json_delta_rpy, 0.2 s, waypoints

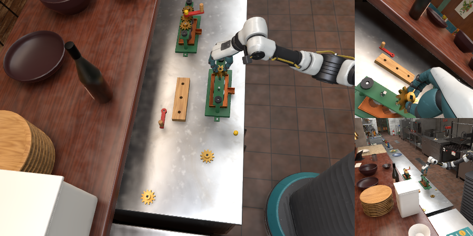R 534 -510 191, 1 0 -100, 98 -20 1, 15, tips 15 30 124, 25 61 125, 6 60 125, -10 43 56, -22 42 51. Base. Camera 641 140 1078, 8 -45 -89, -99 4 -11

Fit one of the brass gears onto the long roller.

{"arm": {"position": {"x": -0.4, "y": -1.6, "z": -6.3}, "rotation": {"roll": -0.1, "pitch": -0.1, "yaw": 0.0}, "grip": 0.01, "thumb": {"thumb_x": 2.7, "thumb_y": 21.4, "thumb_z": -7.2}, "index": {"index_x": -2.5, "index_y": -12.2, "index_z": -4.3}, "middle": {"middle_x": -0.6, "middle_y": -9.2, "middle_z": -4.2}, "ring": {"ring_x": -0.1, "ring_y": 0.3, "ring_z": -0.5}, "little": {"little_x": 0.6, "little_y": -0.8, "little_z": 0.7}}}
